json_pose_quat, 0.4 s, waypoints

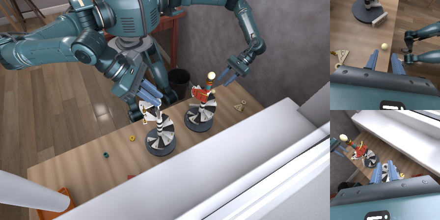R 565 -172 301, 49 51 -71, 72 -70 0, 18. L 480 248 67, -4 -71 -71, -100 6 0, 37. Base. Camera 833 -307 677, -49 29 -82, 53 85 -1
{"right": {"position": [0.565, -0.172, 0.301], "rotation": [0.151, -0.851, -0.359, -0.352], "gripper": 0.018}, "left": {"position": [0.480, 0.248, 0.067], "rotation": [0.278, 0.633, -0.673, 0.263], "gripper": 0.037}, "base": [0.000, 0.000, 0.000]}

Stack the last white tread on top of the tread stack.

{"right": {"position": [0.565, -0.172, 0.261], "rotation": [0.153, -0.848, -0.364, -0.353], "gripper": 0.000}, "left": {"position": [0.481, 0.247, 0.067], "rotation": [0.277, 0.634, -0.673, 0.263]}}
